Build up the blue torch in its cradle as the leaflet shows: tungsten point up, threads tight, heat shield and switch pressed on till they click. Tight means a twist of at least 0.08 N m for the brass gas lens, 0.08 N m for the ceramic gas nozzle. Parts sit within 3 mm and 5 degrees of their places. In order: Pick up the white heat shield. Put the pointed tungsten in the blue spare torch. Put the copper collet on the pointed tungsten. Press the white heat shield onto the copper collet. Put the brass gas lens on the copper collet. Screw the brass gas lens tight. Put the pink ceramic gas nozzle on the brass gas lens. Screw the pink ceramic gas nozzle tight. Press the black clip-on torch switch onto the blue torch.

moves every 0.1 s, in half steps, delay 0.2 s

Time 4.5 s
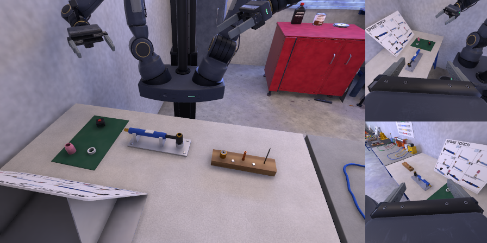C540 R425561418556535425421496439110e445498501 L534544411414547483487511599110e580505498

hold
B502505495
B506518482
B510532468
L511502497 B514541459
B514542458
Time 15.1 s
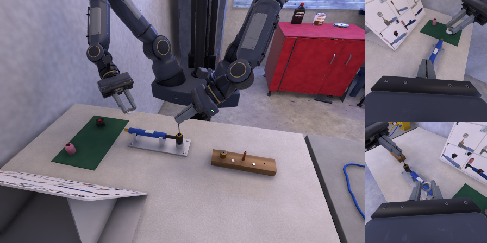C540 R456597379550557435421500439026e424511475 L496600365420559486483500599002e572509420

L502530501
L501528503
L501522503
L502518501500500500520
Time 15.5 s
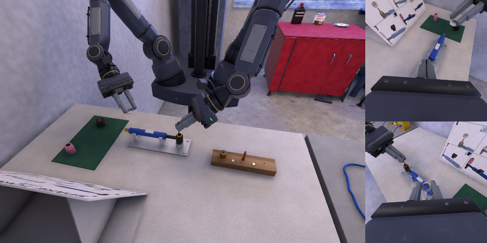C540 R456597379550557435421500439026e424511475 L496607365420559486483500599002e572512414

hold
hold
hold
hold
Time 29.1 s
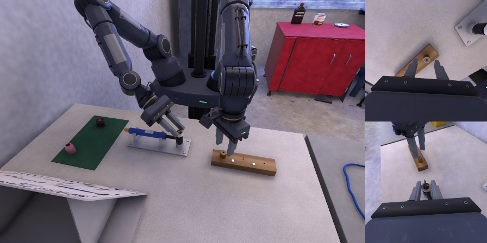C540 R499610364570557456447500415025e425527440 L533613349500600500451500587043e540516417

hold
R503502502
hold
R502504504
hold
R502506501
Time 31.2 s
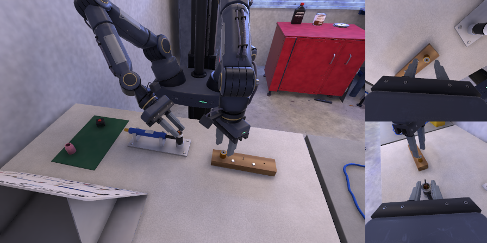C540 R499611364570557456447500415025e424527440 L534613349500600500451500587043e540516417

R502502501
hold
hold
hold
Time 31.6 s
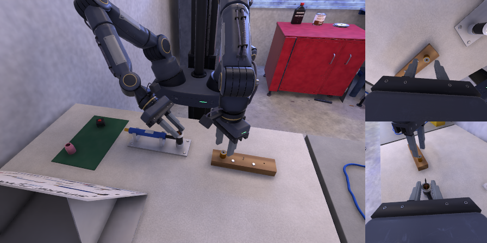C540 R499611364570557456447500415025e424528439 L533613349500600500451500587043e540516417

R502504501
R502510501
R503514499
R505520499
L502500501
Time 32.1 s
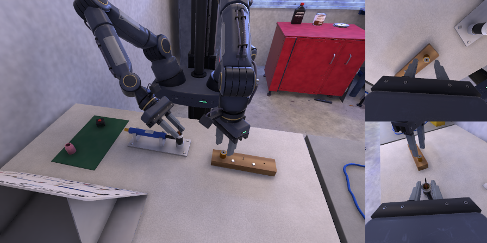C540 R499612364570556456447500415025e423529439 L533613349500600500451500587043e540516417

hold
R503510499
R500500500
R500498500
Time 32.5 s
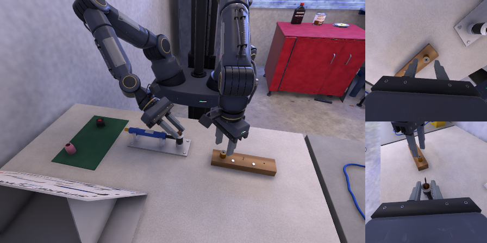C540 R499612364571555456447500415025e423529439 L533613349500600500451500587043e540516417

R502496501
R502494501
R502492501
hold
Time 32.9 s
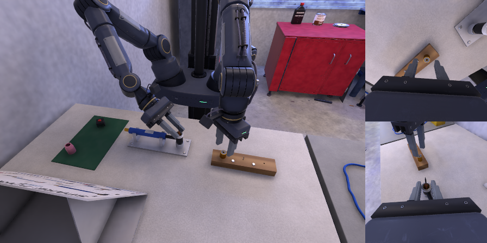C540 R499612364570557457447500415025e424528439 L534613349500600500451500587043e540516417

hold
hold
R502500501 L502520504
R502502501 L503540506
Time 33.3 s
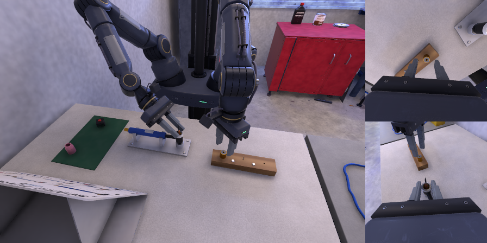C540 R499611364570557457447500415025e425527439 L534613349500600500451500587043e540516417

R502506501 L501540505
R502506501 L499530502
L501516503
L502504501
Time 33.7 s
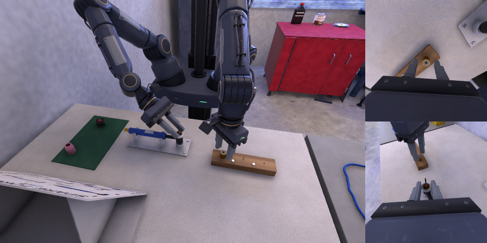C540 R499612364570557456447500415025e424528439 L534620349500600500451500587043e538518414

L502498501
R502502501500500500520 L502498501500500500460
L502498501500500500460
L502498501500500500460
L501500503500500500460
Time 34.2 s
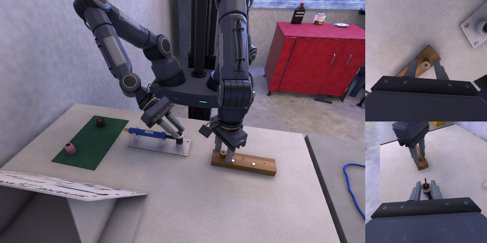C540 R499612364570556456447500415028e424528439 L534622349500600500451500587035e538519414

L501500503500500500472
R501500503
hold
hold
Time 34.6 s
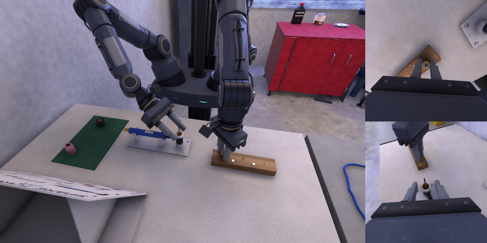C540 R499612364570556456447500415045e424529439 L534622349500600500451500587020e538519414

hold
R478480515 L501486503
R455464527 L499468502
R434464527503502506500 L493442505500494500500
R425478515509502512500 L486426508500488500500
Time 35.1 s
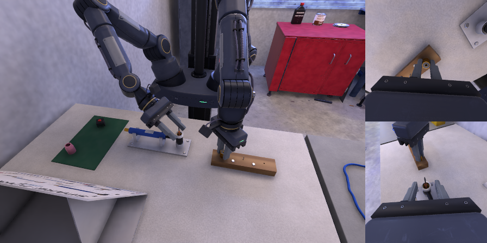C540 R495610366570556456447500415045e423525444 L534620349500600500451500587020e539517415

R412488501513504517500e524468527 L481416510500486500500
R401498492519508520500 L475414511500484500500
R399504488519508523500 L463430516500482500500
R397504487518508524503 L451450525500480500500
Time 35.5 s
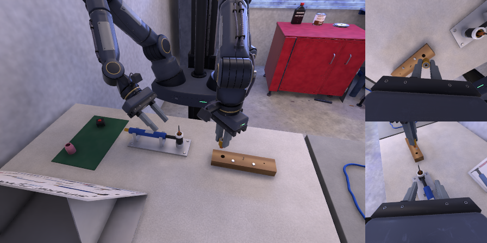C540 R478606368563566459445501417045e428517451 L530604351500600500444500583020e539512423

R398504490519508523500 L437474531500478500500
R398502490519508523500 L425488535500478500500
R396502489518508524500 L416496538500476500500
R398500490518508524500 L419500537500476500500
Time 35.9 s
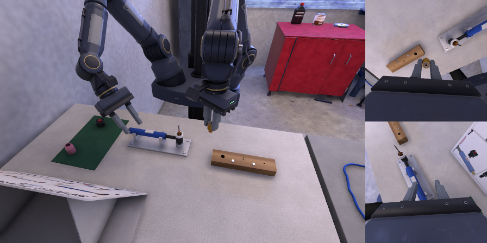C540 R454606365548581467439504421045e432515449 L518594356500600500431500572020e534511430

R396500489520510525500 L425504535502478501500
R399502491518510524500 L440506528501482503500
R399500488518508524500 L467502518499490502500
R399498491519508523500 L492500507
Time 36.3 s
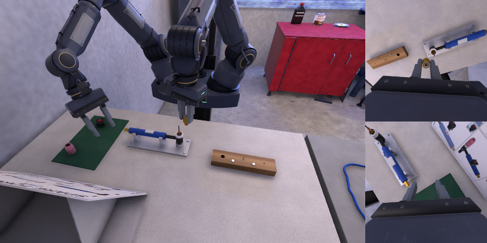C540 R431607363530592477433504426048e433518443 L500595364500600501420500560020e525514435

R401500492519508523500
R405506492518508524500
R431528495518508524500
R463548500518508522500
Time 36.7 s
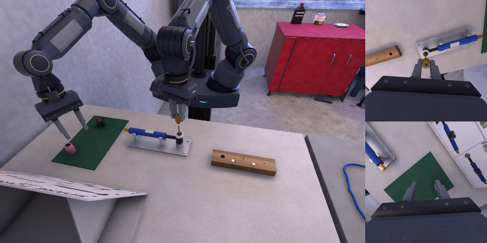C540 R408607361513599490428503430048e433527433 L497595365500600500418500557020e525514436

R488534500510504515500
hold
R502498504
hold
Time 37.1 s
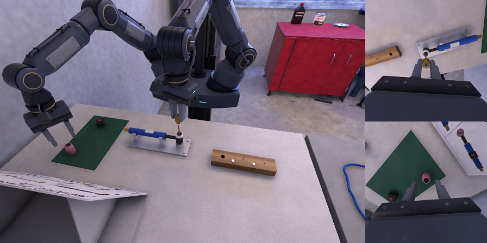C540 R400614360500600500425500434048e435532427 L497595365500600500418500557020e525514436

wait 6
R503498502
hold
hold
hold
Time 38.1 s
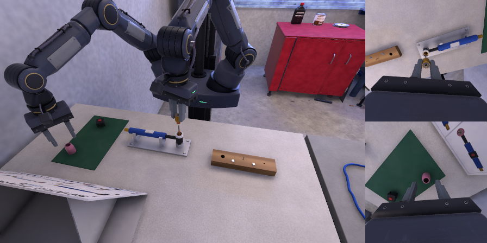C540 R400614360500600500425500434048e435532427 L497595365500600500418500557020e525514436

L503504502
L504514500
L504522500
L502526501
L501528503
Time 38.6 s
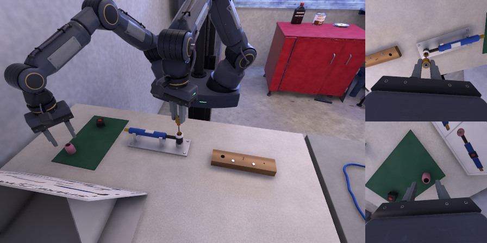C540 R400614360500600500425500434048e435532427 L498598365500600500418500558020e524514435

L502528504
L502518504
L503508502
hold
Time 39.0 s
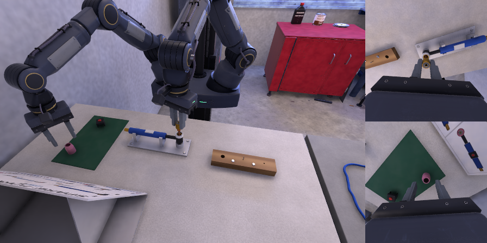C540 R400614360500600500425500434048e435532427 L498604365500600500418500557020e523516434

L502500501
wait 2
L503500499
L504500500
L503502502
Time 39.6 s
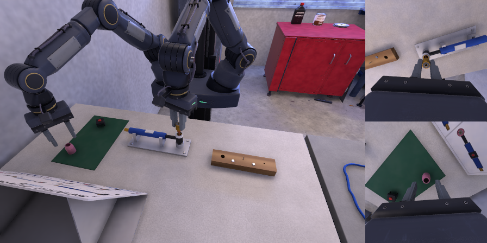C540 R400614360500600500425500434048e435532427 L498605365500600500418500557020e522516434

L501502503
hold
hold
hold
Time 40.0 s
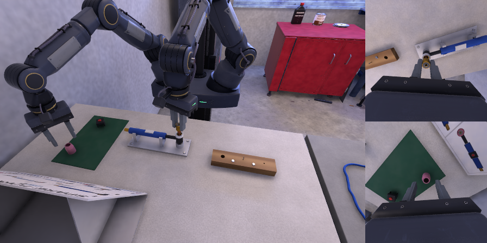C540 R400614360500600500425500434048e435532427 L498605365500600500418500557020e522516434

L503508502
L503518502
L502516501
L501510503
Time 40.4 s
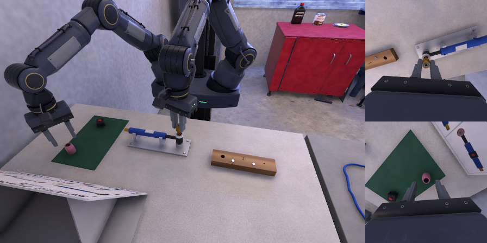C540 R400614360500600500425500434048e435532427 L498607365500600500418500558020e522517433

L502506504
L503506502
hold
L502500501
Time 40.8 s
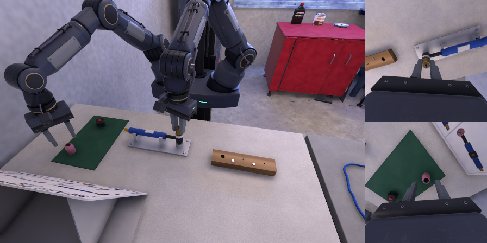C540 R400614360500600500425500434048e435532427 L498610365500600500418500558020e521517433

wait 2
R502498501500454500500 L502500501500544500500
R502498501500408500500 L502500501500590500500
R503498502500392500500 L502500501500606500500
R503498502498392499500 L502500501499608502500
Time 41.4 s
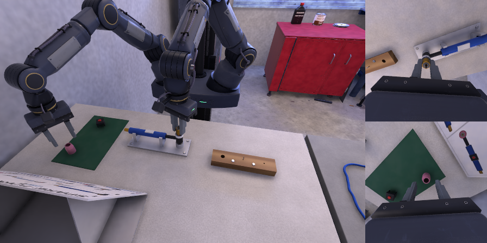C540 R400615360500600500452500412048e433532428 L498610365500600500442500581020e524516431

R502498501498390499500 L502500501499610502500
R502496501500392500500 L502500501500606500500
R502498501500390500500 L502500501500606500500
R503498502500390500500 L502500501499608502500
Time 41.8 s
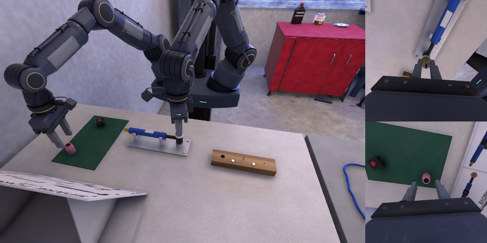C540 R400615360500600499521499402048e429533430 L498610365500600500509500600020e531514426

R503498502500392500500 L502500501499606502500
R502498501500392500500 L502500501499606502500
R501498503500390500500 L502500501500608500500
R502498501500394500500e479512509 L502500501500604500500
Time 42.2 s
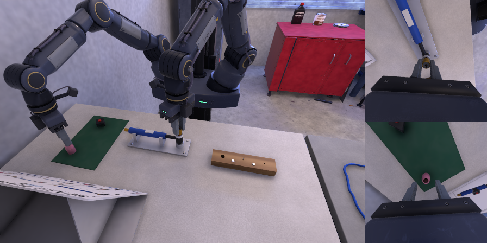C540 R400614360500600500587500451048e425534432 L498610365500600500580500561020e539514421

R502498501500390500500 L502500501501608503500
R501498503500392500500 L502500501502606501500
R503498502498392499500 L502500501500604500500
R503498502498392499500 L501500503499606502500
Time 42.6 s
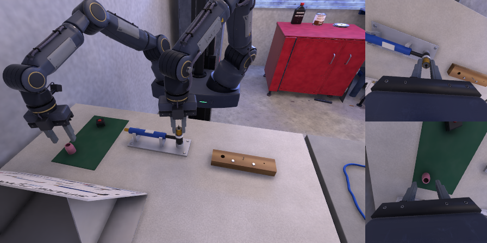C540 R400614360500600500595500532048e421536434 L498610365500600500599500484020e545515417

R502498501500390500500 L501500503499608502500
R502498501499392502500 L502500501500606500500
R501498503499390502500 L502500501502608501500
R501498503500392500500 L502500501500606500500
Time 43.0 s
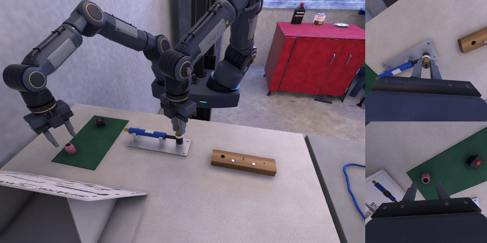C540 R400614360500600500540500591048e418538435 L498610365500600500556500417020e550516412

R503498502500390500500 L501500503499608502500
R502498501498390499500 L501500503499608502500
R502498501498392499500 L501500503500606500500
R501498503500398500500 L502500501500608500500
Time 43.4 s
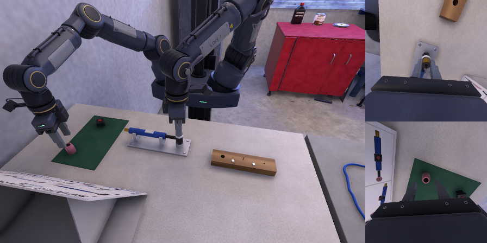C540 R400614360500600500460500592048e416540436 L498610365500600500478500402020e555518408

R502498504500438500500 L502500501500606500500
R502498501500480500500 L502500501500606500500
L502500501500606500500
L502500501500608500500
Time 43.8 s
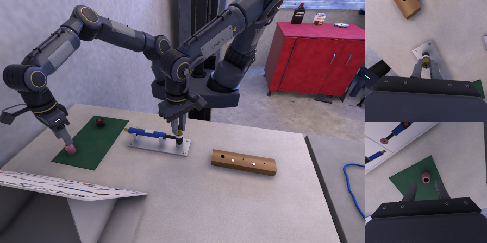C540 R400614361500600500416500554048e414541437 L498610365500600500414500449020e560522404

L503500502499604502500
L503502502499606502500
L502500501500606500500
L502500501500602500500
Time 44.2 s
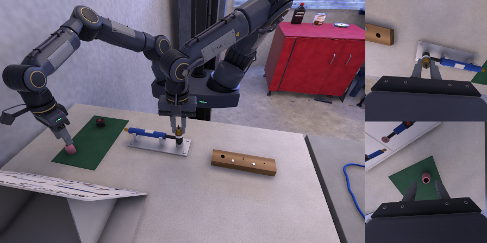C540 R400614360500600500415500553048e414541437 L498610365500600500404500528020e564525400

L502500501500560500500
L503500502500520500500
hold
hold
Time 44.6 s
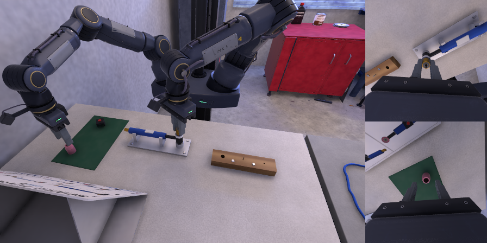C540 R400614360500600500416500553048e414541437 L498610365500600500435500576020e566528398

L501500503500498500510
L501500503500500500508
L501500503500500500500
hold
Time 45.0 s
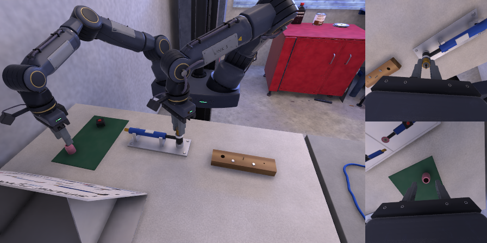C540 R400614360500600500416500554048e414541437 L498610365500600500436500576020e566528398

R502502501 L502500501500492500500
R502518501 L502500501500454500500
R502536501 L502498501500414500500
R501542503 L502496501500398500500
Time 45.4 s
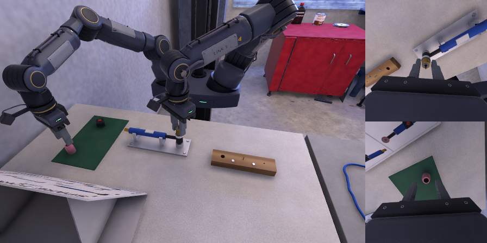C540 R400615360500600500416500553048e414542436 L498610365500600500430500572028e565527398

R501540503e489524496 L502498501500394500500
R502532504 L503500502500394500500
R503522502 L502498504500394500500
R502512501 L502498501498392499500
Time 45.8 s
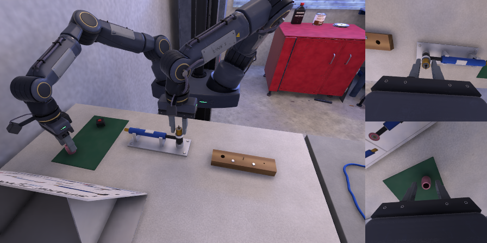C540 R400625360500600500416500554048e412546435 L498610365500600501400500502028e561523402

L502498501498392499500
L502498501500394500500
L503498502500394500500
L502498501500392500500
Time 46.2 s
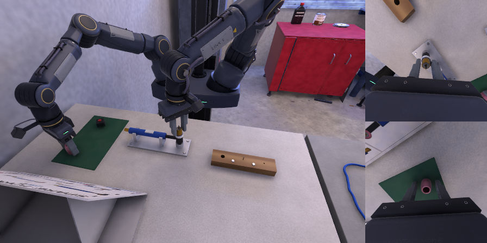C540 R400627360500600500416500554048e412547435 L498610365500600500430500428028e557520406

L501498503500392500500
L502498501500392500500
L503498502500394500500
L502500501500392500500
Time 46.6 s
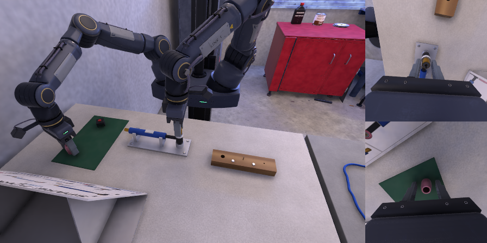C540 R400627360500600500416500554048e412547435 L498610365500600500505500400028e552517410

L501500503500394500500
L502498501500392500500e469492522
L503498502500394500500
L502498501500394500500
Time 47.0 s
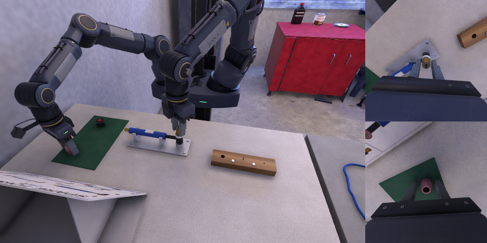C540 R400627360500600500416500554048e412547435 L498610365500600500577500436028e547515415

L502500501500394500500
L502500501500394500500
L502500504500392500500
L502498504500392500500
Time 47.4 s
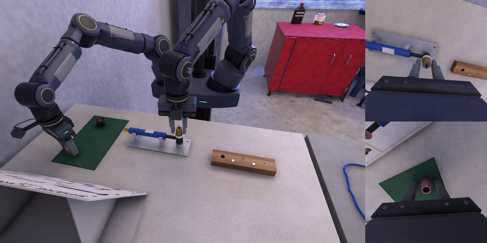C540 R400627360500600500416500554048e412547435 L498610365500600500599500512028e541514419

L503498502500394500500
L502498501500394500500
L502498501500392500500
L502498501498392499500
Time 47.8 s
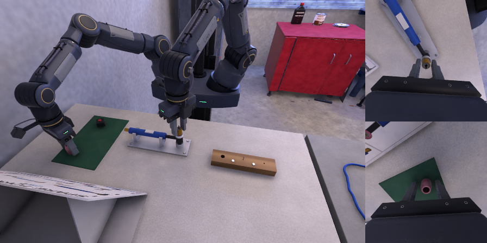C540 R400627360500600500416500554048e412547435 L498610365500600501559500581028e534514424

L503500502498394499500
L503500502500394500500
L502498501500390500500
L502498501500390500500
